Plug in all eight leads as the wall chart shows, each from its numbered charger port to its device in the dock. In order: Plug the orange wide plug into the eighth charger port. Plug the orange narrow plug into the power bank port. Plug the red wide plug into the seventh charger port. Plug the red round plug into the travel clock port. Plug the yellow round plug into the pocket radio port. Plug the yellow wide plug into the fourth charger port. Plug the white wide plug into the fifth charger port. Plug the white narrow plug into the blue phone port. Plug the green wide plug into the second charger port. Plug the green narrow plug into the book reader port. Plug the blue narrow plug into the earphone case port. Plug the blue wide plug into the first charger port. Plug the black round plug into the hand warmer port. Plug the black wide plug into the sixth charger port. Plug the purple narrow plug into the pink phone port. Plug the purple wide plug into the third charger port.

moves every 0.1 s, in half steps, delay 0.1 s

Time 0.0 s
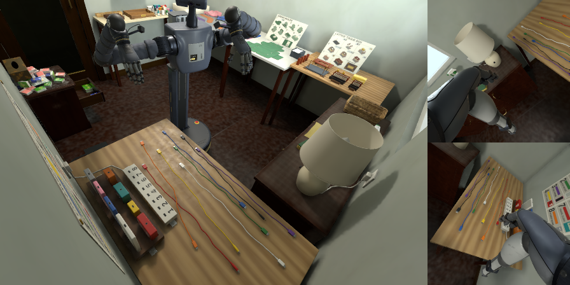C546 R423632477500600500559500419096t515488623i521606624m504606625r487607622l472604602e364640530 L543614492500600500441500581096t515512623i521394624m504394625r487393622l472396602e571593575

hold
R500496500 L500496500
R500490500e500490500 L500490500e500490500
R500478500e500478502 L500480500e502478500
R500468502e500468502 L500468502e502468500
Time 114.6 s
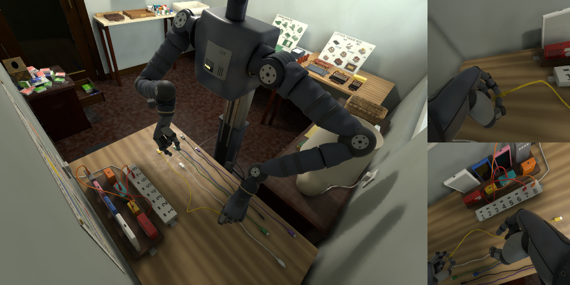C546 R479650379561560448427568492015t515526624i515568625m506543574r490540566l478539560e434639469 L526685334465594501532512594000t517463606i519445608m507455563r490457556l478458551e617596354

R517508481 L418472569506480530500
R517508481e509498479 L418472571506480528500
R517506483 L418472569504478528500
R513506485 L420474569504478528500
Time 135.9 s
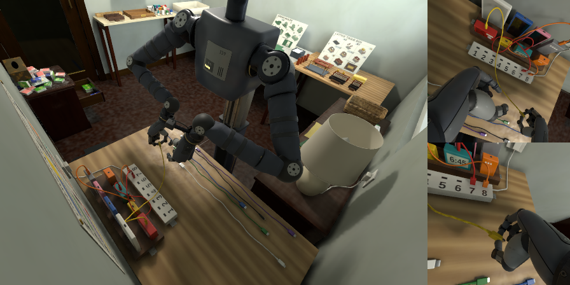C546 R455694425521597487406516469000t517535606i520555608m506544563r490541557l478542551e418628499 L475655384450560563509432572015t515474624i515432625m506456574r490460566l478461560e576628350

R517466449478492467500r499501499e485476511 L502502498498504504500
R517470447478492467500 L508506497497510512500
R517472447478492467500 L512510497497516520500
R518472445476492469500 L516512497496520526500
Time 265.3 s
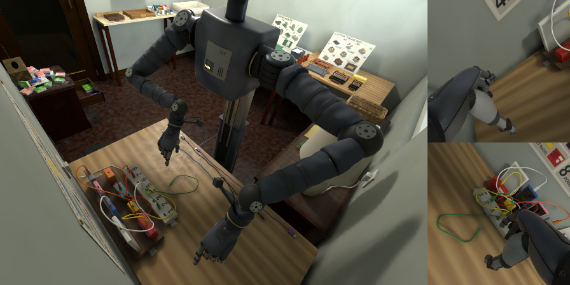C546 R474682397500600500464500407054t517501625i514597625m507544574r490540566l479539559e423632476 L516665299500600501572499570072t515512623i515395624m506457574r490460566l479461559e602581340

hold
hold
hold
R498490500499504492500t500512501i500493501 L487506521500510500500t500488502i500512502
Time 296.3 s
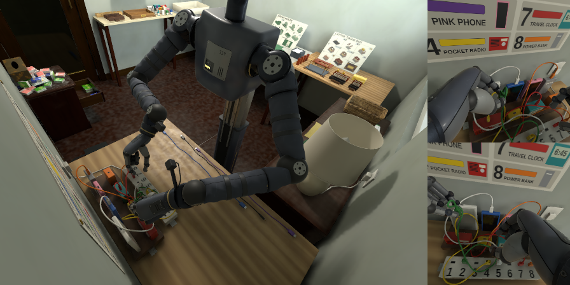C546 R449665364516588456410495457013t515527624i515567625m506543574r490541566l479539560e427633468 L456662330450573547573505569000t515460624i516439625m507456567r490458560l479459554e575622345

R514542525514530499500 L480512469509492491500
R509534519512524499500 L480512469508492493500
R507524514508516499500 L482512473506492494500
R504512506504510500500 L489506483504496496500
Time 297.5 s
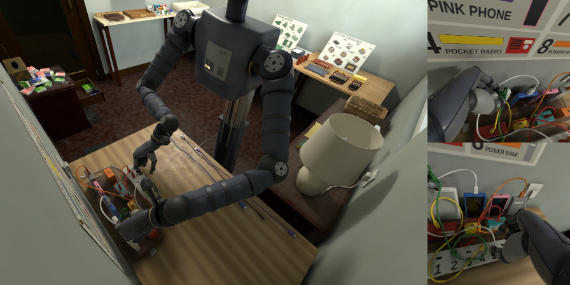C546 R451676370507593463402499481013t515527624i515567625m506543574r490541566l479539560e437640465 L447667320454570555566486574000t515460624i516439625m507456567r490458560l479459554e559623344

L498500498
hold
L500500500500500500500
L500500500
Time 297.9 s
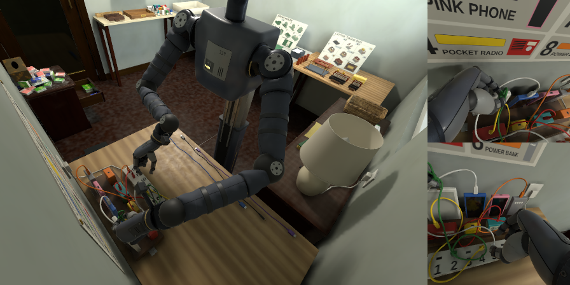C546 R451675370507593463402499481013t515527624i515567625m506543574r490541566l479539560e437640465 L446667319454569556565483574000t515460624i516439625m507456567r490458560l479459554e557622344

hold
hold
hold
Lt501496499
hold
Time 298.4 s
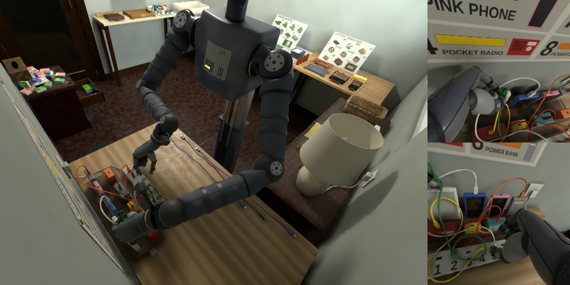C546 R451675370507593463402499481013t515527624i515567625m506543574r490541566l479539560e437640465 L446667319455569556565483574000t515460624i516439625m507456567r490458560l479459554e557622344

hold
hold
hold
Lt501494498i501507498m500500499r500500499l500500499
hold
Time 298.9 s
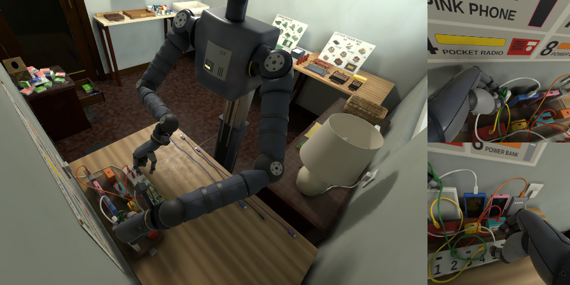C546 R451675370507593463402499481013t515527624i515567625m506543574r490541566l479539560e437640465 L446667319455569556565483574000t515460624i516439625m507456567r490458560l479459554e557622344

Lm500500499r500499498
Lm500500499l500500499
hold
hold
L496502496497500508500t501493498i501508498m500499499r500500499
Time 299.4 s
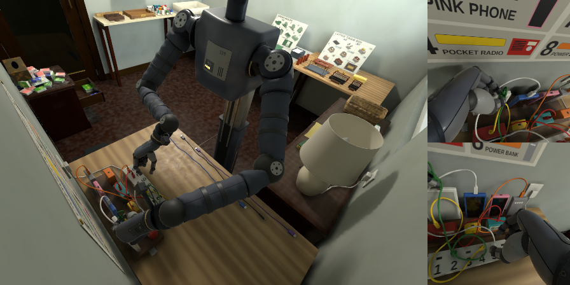C546 R451675370507593463402499481013t515527624i515567625m506543574r490541566l479539560e437640465 L446667319455569556565483574000t515459624i516439625m507456565r490457558l478459552e557622344

L491506491495502514500m500499498l500499499
L491508489495502512500
L491502487t500491497r500499499
L495500486498500502500
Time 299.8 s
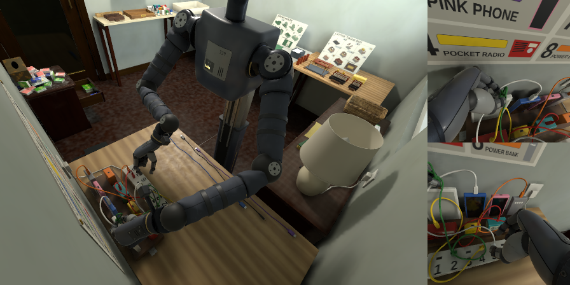C546 R451675370507593463402499481013t515527624i515567625m506543574r490541566l479539560e437640465 L445668317450567555567490573000t516460624i516440625m507455563r490457557l478458551e556624345

L497500484
L503500486
L509500487
L511500487
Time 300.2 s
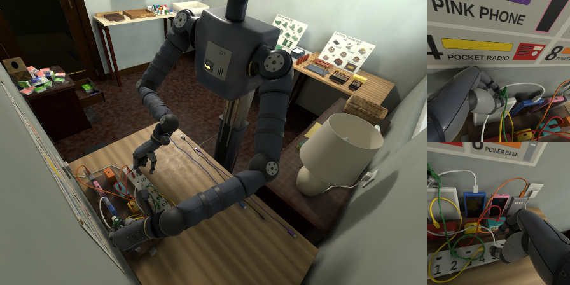C546 R451675370507593463402499481013t515527624i515567625m506543574r490541566l479539560e437640465 L444668314450567554567491573000t515459624i516440625m507455563r490457556l478458551e554624346

L511500489
L504498498
L496500506
L494500506
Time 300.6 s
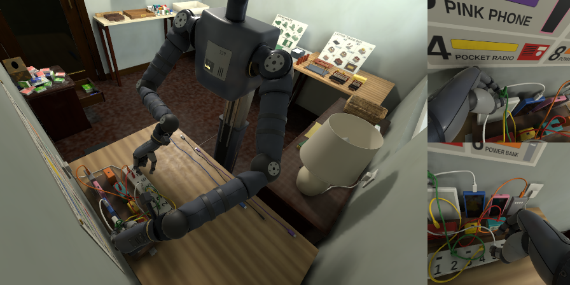C546 R451675370507593463402499481013t515527624i515567625m506543574r490541566l479539560e437640465 L446668313450567554567491574000t515459624i516440625m507455563r490457556l478458551e555624345

hold
hold
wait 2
L498498500492500501500
L498498500486500501500e510494493
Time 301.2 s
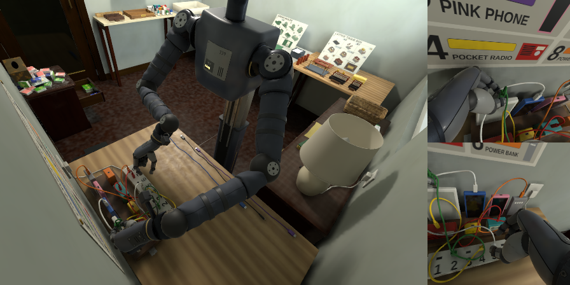C546 R451675370507593463402499481013t515527624i515567625m506543574r490541566l479539560e437640465 L445668313450567554567491574000t515459624i516440625m507455563r490457556l478458551e555624345

L500504502
L502506500496500500500
L502510500
L500508500
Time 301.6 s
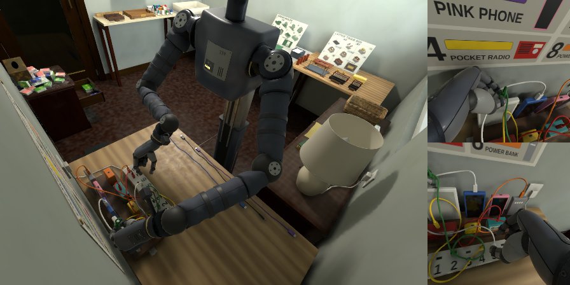C546 R451675370507593463402499481013t515527624i515567625m506543574r490541566l479539560e437640465 L445669313450571550567496574000t515459624i516440625m507455563r490457556l478458551e556624345

L502512502t501490497i501509497
L502514502t501488496i502511496
Lt501487495i502513495
Lt500485494i502515495
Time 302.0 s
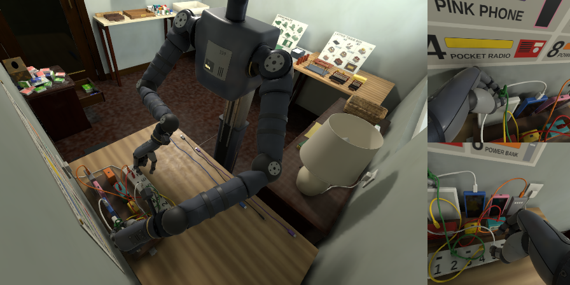C546 R451675371507593463402499481013t515527624i515567625m506543574r490541566l479539560e437640465 L445669313449570549567497574000t516458624i516440625m507455563r490457556l478458551e556624345

Lt500483493i502517494
Lt501482492i503519493
L502512502
hold
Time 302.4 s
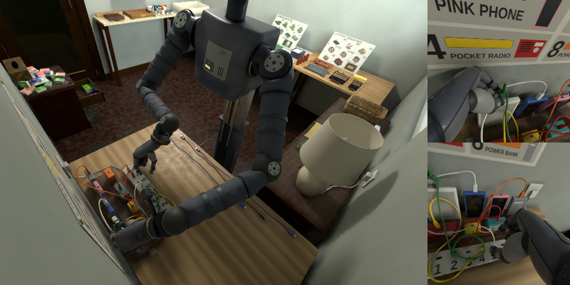C546 R451675371507593463402499481013t515527624i515567625m506543574r490541566l479539560e437640465 L445669313449570549567497574000t517457624i516439625m507455563r490457556l478458551e556624345

Lt500483493
L500506502
L500502500
L500498502
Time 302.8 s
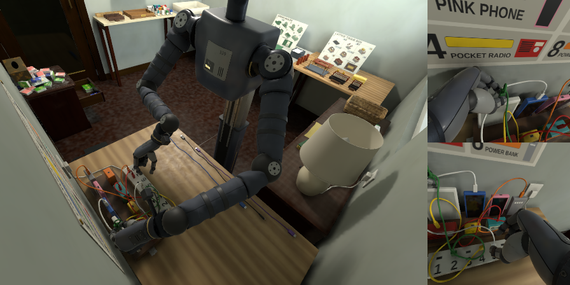C546 R451675371507593463402499481013t515527624i515567625m506543574r490541566l479539560e437640465 L445669313449570549567497574000t517457624i517439625m507455563r490457556l478458551e556624345

L502494502
L502494502t500485494i501517494m500500499
Lt500491497i500511497r500500499l500500499
Lt500493497i500509497
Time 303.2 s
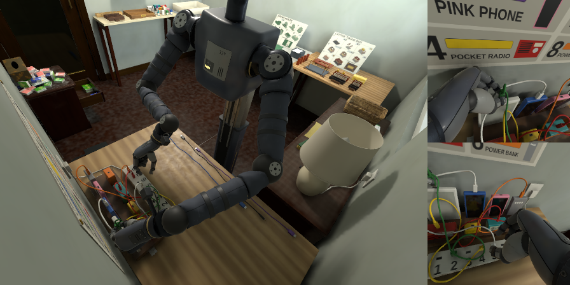C546 R451676370507593463402499481013t515527624i515567625m506543574r490541566l479539560e437640465 L446669313450571550567496574000t516458624i517440625m507455563r490457556l478458551e557624345

hold
hold
L500502500
L500504500
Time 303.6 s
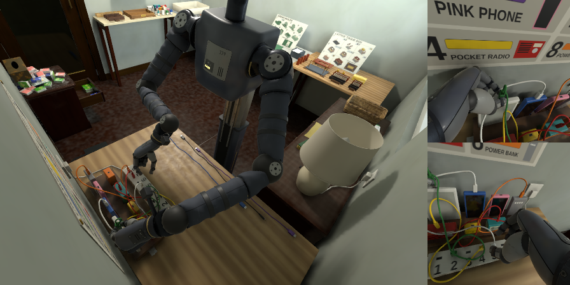C546 R451675370507593463402499481013t515527624i515567625m506543574r490541566l479539560e437640465 L446669313450571550567496574000t515459624i516440625m507455562r490457556l478458550e556624345

L500508502
L500510502
L502512502t500490497i501509497
L502514500t500488496i502511496
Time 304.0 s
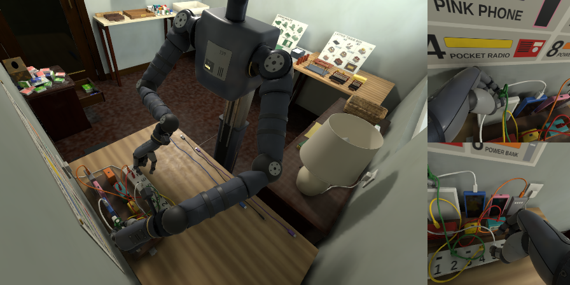C546 R451675371507593463402499481013t515527624i515567625m506543574r490541566l479539560e437640465 L445669314449571550567497574000t516459624i516440625m507455562r490457556l478458550e556624345

Lt500487496i502513496
L502512502t500485495i503515495
Lt500484494i503517494
Lt500482493i503520493
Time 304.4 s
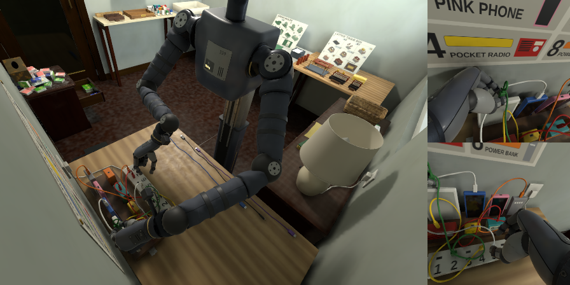C546 R451675371507593463402499481013t515527624i515567625m506543574r490541566l479539560e437640465 L445670313449570549567497574000t517457624i516439625m507455562r490457556l478458550e556625346

L502510502500500496500
L502510502493502490500
L500508500487502485500
L500506502485502481500
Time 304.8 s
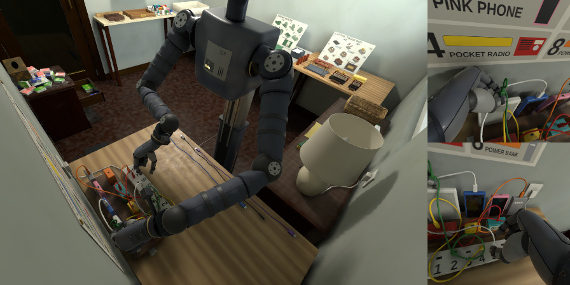C546 R451675371507593463402499481013t515527624i515567625m506543574r490541566l479539560e437640465 L446670313451573548567497574000t519456624i515439626m507455562r490457556l478458550e556624345

L500508502485504479500
L500508502485504479500
L502508500485504479500
L502508500489502485500
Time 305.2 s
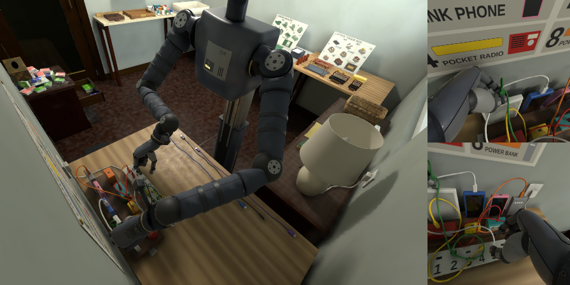C546 R451675371507593463402499481013t515527624i515567625m506543574r490541566l479539560e437640465 L446670314462583541569496573000t519456624i515438626m507455562r490457556l478458550e554620343

hold
hold
hold
L504504498
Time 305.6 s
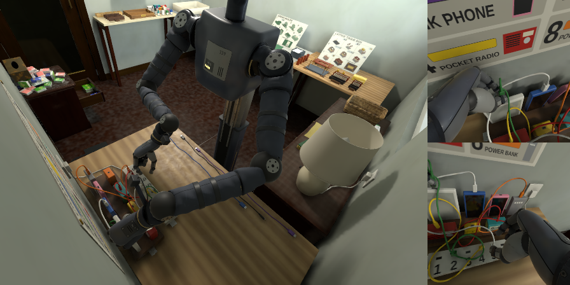C546 R451675371507593463402499481013t515527624i515567625m506543574r490541566l479539560e437640465 L446670314467587537569495572000t520456624i515438626m507455562r490457556l478458550e553619342

L504498498
L504498498
R500500500 L502498498
hold
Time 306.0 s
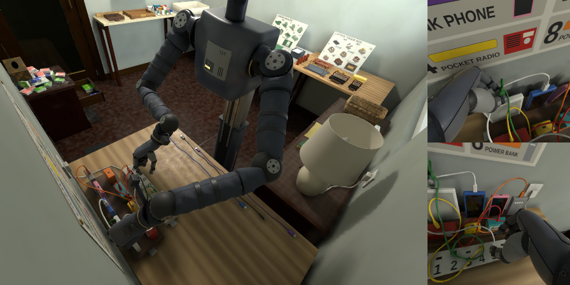C546 R451675370507593463402499481013t515527624i515567625m506543574r490541566l479539560e437640465 L446669313468587537569495572000t519456624i515439626m507455562r490457556l478458550e553618342

Lt498485494i503518494
Lt498491496i502512496
L500500500500500504500t498493497i502511497
L502502502501502514500
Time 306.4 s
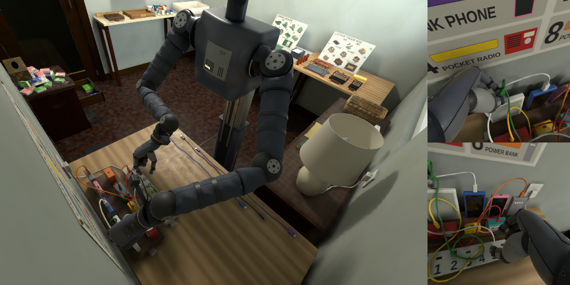C546 R451675371507593463402499481013t515527624i515567625m506543574r490541566l479539560e437640465 L446669313468587537569495572000t518457624i515439626m507455562r490457556l478458550e553618342

L506502502501502522500
L506502502504502530500t499489496i502512496
L506502504504502534500t499487495i502514495
L506502504502502534500t500485494i502516494
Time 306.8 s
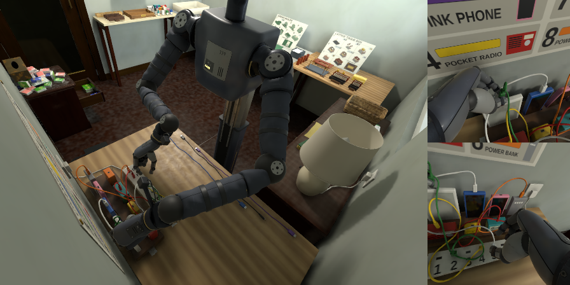C546 R451675371507593463402499481013t515527624i515567625m506543574r490541566l479539560e437640465 L446669314456581538570504571000t517458624i516439626m507455562r490457555l478458550e558622343

L504502504502502530500t500487495i502514495
L502502502502502524500t500488496i502513496
L502502502501502516500t500490497i502511497
L502502500t500491497i502510497
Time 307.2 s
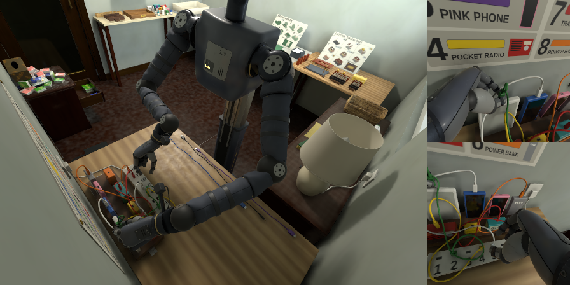C546 R451675371507593463402499481013t515527624i515567625m506543574r490541566l479539560e437640465 L447669314441570540569518570000t516458624i515440626m507455562r490457556l478458550e562628348

hold
hold
hold
hold
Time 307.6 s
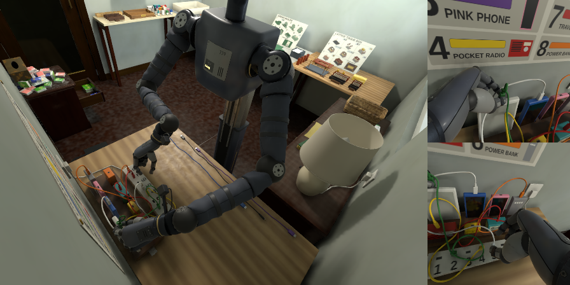C546 R451675371507593463402499481013t515527624i515567625m506543574r490541566l479539560e437640465 L447669314439568541569520570000t516458624i516439626m507455562r490457555l478458550e562630349

hold
L498500498508498495500e495486490
L496500496515498491500
L496498494519498487500
